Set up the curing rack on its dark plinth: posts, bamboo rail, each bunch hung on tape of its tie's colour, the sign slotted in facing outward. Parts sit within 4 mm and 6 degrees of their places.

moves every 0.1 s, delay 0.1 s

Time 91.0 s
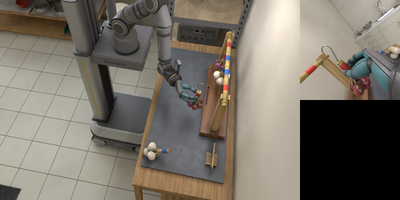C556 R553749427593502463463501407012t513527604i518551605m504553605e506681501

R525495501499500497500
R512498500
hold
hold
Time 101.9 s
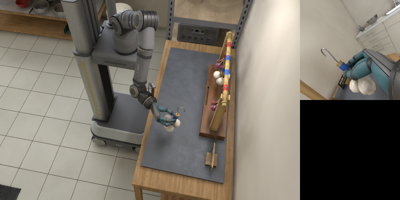C556 R525759403597512479479501402012t512526604i516549605m503551605e495689480

R533486558500494490500
R535487557499494490500
R537488555499494490500
R540489552499494491500
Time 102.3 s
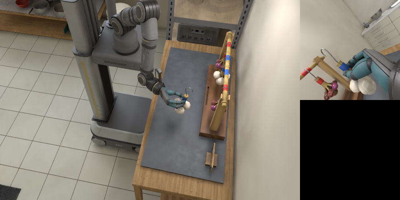C556 R536753423599500485485503401012t512526604i516549605m503551605e497683487

R544490548500494491500
R550491541500495492500
R553492532500496493500
R550494520
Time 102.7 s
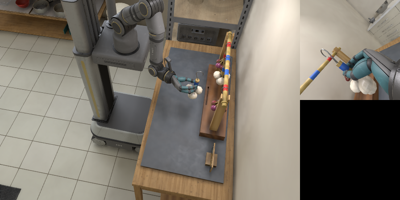C556 R552749443599488492493504400012t512526604i516549605m503551604e500681493

R542496511500498497500
R527498504
hold
hold
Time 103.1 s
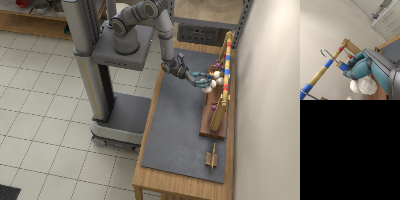C556 R568747449598483495496504400012t512526604i516549605m503551604e505683495

hold
hold
hold
Rt502520493i501485494m500495498
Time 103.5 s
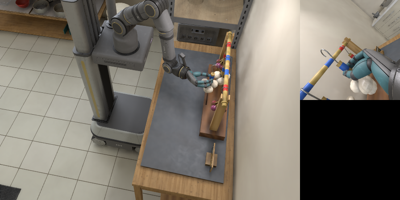C556 R568747449598483495496504400012t512526604i516549605m503551604e505683495

R499499499
hold
hold
R500500499
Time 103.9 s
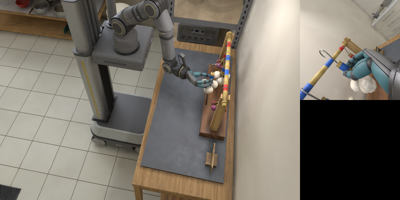C556 R568747449598483495496504400012t511526604i517549605m503552605e505683495

hold
hold
R505499499501500498500
R510498499503500496500e505503502
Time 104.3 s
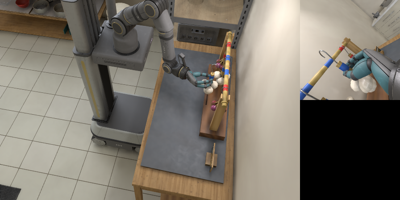C556 R568747448598483495496504400012t511526604i518549605m503552605e505683495

R515499498
R517500497t504520493
R519501495
R522501495
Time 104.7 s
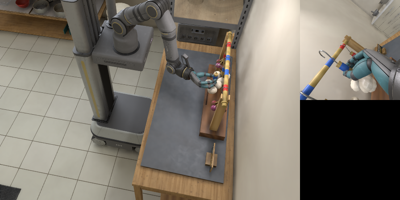C556 R572747448598480495496507400012t511526604i518549605m503552605e507685495

R521504495
R519506495
R514510494
R510512495
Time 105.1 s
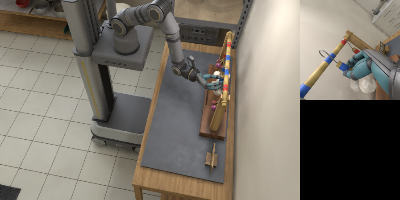C556 R580748446598480495496507400012t511526604i518549605m503552605e509688495

R505512496
R502510498
R500506499
hold
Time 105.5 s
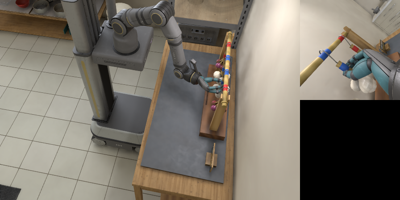C556 R582752445598480495496507400012t511526604i518549605m503552605e512692493

hold
hold
R500500500501501500500
R500502500t504515495i499489496m500496499
Rt501505499i500496499m500499500
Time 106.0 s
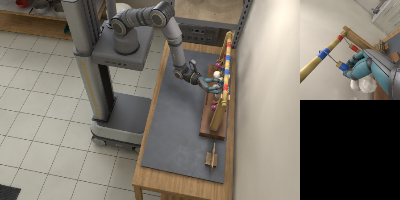C556 R582753445598480494496507400012t511526604i518549605m503552605e512692493

Rt500499500i500501500m500501500
Rt499499500i500501500m500501500
Rt500499500i500502500m500502500
Rt500498500i500502500m500503500
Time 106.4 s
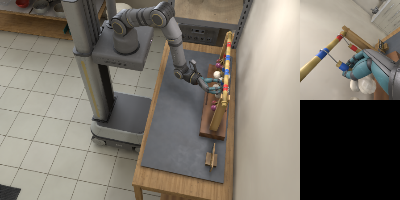C556 R582754445598480494495508400016t512523604i517551606m503553605e512693493

Rt500495500i500507500m500506500
Rt500493500i500510500m500507500
Rt501495500
Rm501503500
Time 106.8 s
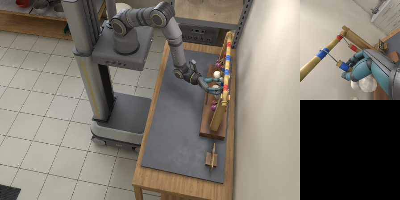C556 R582754445598480494495508400028t512518604i517559606m503559605e512693493

hold
hold
hold
hold
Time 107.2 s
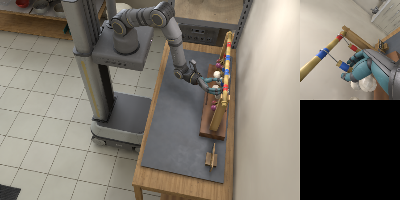C556 R582754445598480494495508400032t512517604i517562606m504561605e512693493

hold
hold
R495501500
R488502501
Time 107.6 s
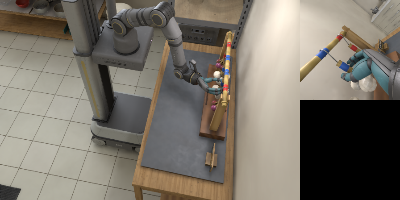C556 R582754445598480494495508400032t512517604i517562606m504561605e512693493

R478504502
R471504503
R468503504
R471502504
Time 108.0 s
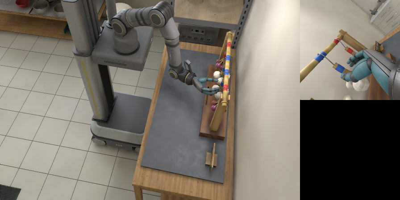C556 R574755445598480494495508400032t512517604i517562606m504561605e511692492

R481501503
hold
hold
hold
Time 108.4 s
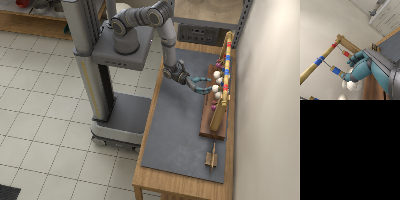C556 R568755446598480494495508400032t512517604i517562606m504561605e510691491

hold
B500496500
B499489500
B498480500
B497472500
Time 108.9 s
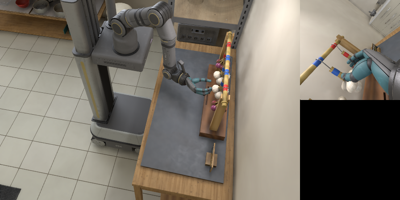C556 R568755444598480494495507400032t512517604i517562606m504561605e509691490

B497464501
B497456501
B496449501
B495443500
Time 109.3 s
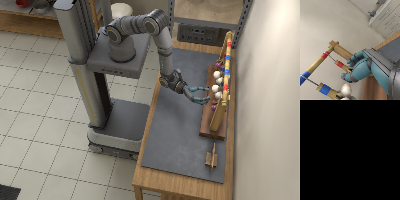C556 R563755430598480494495507400032t512517604i517562606m504561605e505691477

B494438500
B494433501
B494429501
B494426501
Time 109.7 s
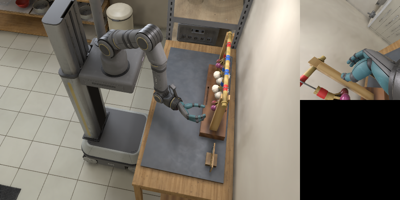C556 R556755409598480494495507400032t512517604i517562606m504561605e498691454

B494424501
B494423501
B493423501
B493424500
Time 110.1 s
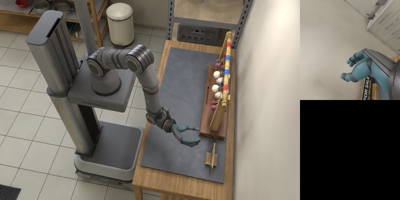C556 R548755380598480494496508400032t512517604i517562606m504561605e489691425

B493426501
B494429501
B494432501
B495437500
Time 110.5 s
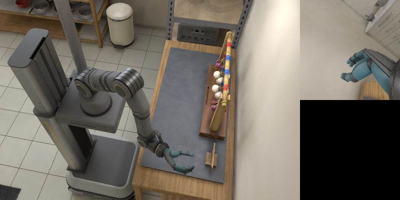C556 R538755348598480494496508400032t512517604i517562606m504561605e480691396

B495442500
B496449501
B496455501
B497463501
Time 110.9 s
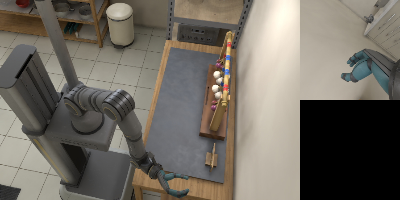C556 R532755327598480495496508400032t512517604i517562606m504561605e473691374

B498470500
B498478500
B499487500
hold
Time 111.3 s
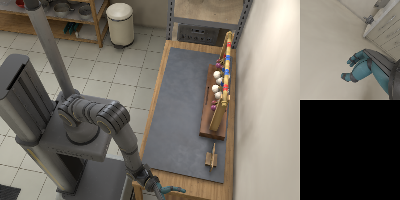C556 R529755317598480495496508400032t512517604i517562606m504561605e470691361

hold
hold
hold
hold
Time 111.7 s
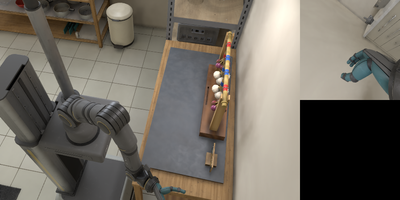C556 R529755316598480495496508400032t512517604i517562606m504561605e469691360

R504503502499496502500
R508506505497491503500t500503500i500495499m500497500
R513510509495486505500i500497499m500499500
R517511511493482507500t501509498i500493498m500497499
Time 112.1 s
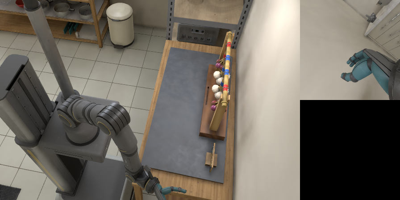C556 R530756317598481499500506400031t513517604i517561606m504561605e470691360

R519513512492480508500t500503500i500498500m500497500
R520513512492479508500t500506499i500497500m500498500
R520515512492479508500t500498501i500501501
R520514513493478508500t500503500i500498500m500499500
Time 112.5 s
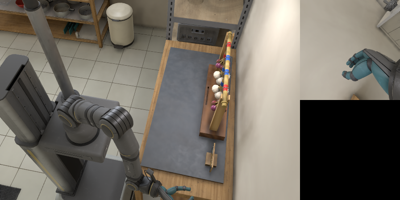C556 R537761322596492525525498403020t513524604i517556605m504557605e472695359

R520514513492478509500t501509498i500494499m500496499
R520514513492478508500t500499500i500501500m500499500
R521514513492479508500
R521514514493479508500i500504501
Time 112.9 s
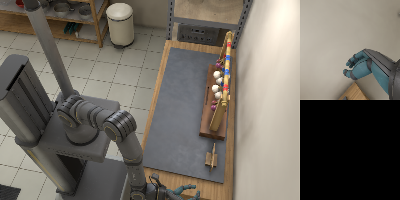C556 R543767328587504550550493414015t513527603i517554605m504555605e474699359

R521514514492479509500
R521514514492479508500
R522514514492479508500
R522515515492479508500
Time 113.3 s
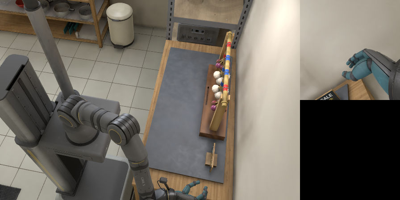C556 R550773333570518569571491430021t513523604i517557605m504556605e477705359

R523515517492479508500
R523516519492479508500
R523517522492480508500
R523518525493480508500
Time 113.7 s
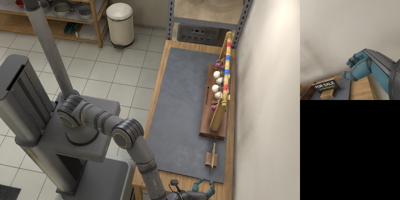C556 R557778339551529581586493449021t513523604i517557605m504556605e480713359

R520517525493483507500
R517515523495486506500
R510509515496492503500
hold
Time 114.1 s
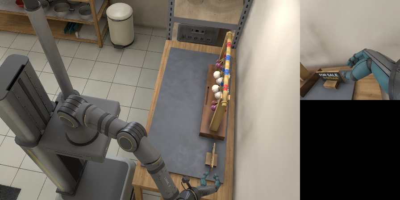C556 R564785348528540587596498471021t513523604i517557605m504556605e483722361

R501500502499499500500
hold
hold
R502503506500499501500t500501501i500498500m500499501
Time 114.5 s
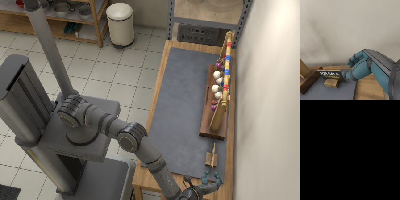C556 R564785349526541587596498473021t513523604i517557605m504556605e483724361

R504506512500497501500t500503500i500497499m500499500
R506509521499496502500t500501500i500498500
R506511524499496502500t500501500m500499500
R506511526499497502500
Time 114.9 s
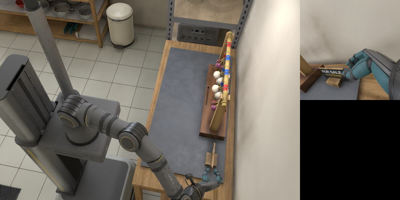C556 R565788354522542588597499476018t513524604i517555605m504555605e484725362

R506511525499497501500t500502500i500498500m500498500
R505509522t500505500i500494500m500495500
R504508518m500495500
R502505511t500504500i500494500m500495500
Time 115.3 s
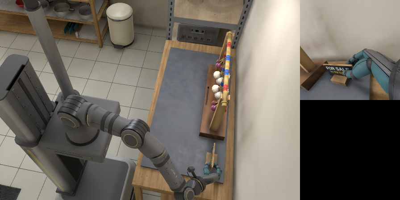C556 R567791362519544588598500479015t513526604i517553606m504553605e486726366

Rt500504500i500494500m500495500
Rt500504500i500494500m500495500
Rt500504500i500494500m500495500
Rt500501500i500497499m500498500
